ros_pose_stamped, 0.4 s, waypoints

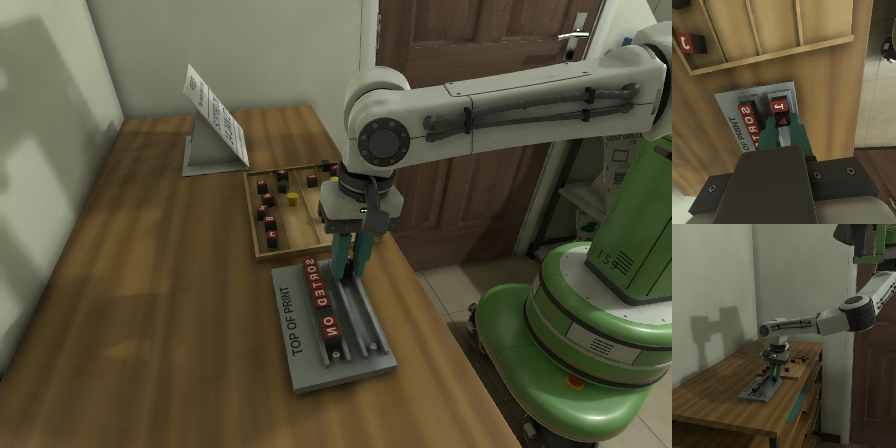R 771 236 44, 13 1 -99, -99 -7 -13, 19. Base. Camera 863 634 412, -15 -79 -59, -98 18 0
pose: {position: {x: 0.7711, y: 0.2360, z: 0.0441}, orientation: {x: -0.731, y: 0.680, z: -0.046, w: 0.048}}
gripper: {position: 0.0190}
base: {forward: 0.0000, left: 0.0000, turn_left: 0.000}

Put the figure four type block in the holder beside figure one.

pose: {position: {x: 0.7741, y: 0.2317, z: 0.0374}, orientation: {x: -0.733, y: 0.681, z: -0.002, w: -0.002}}
gripper: {position: 0.0128}
base: {forward: -0.0001, left: 0.0000, turn_left: 0.000}
